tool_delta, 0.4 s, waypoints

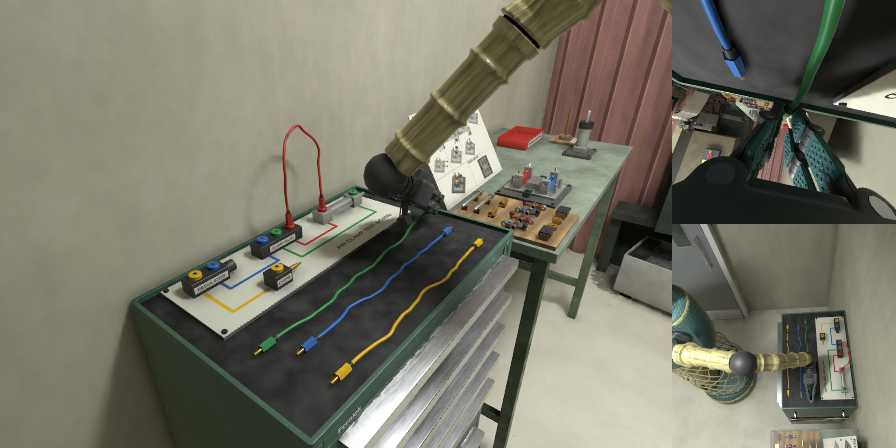R 213 431 918, 55 55 63, -73 -6 69, 13. Base. Camera 486, -2 47 88, 100 3 0

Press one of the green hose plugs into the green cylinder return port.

R456528464513534545487 B500500500
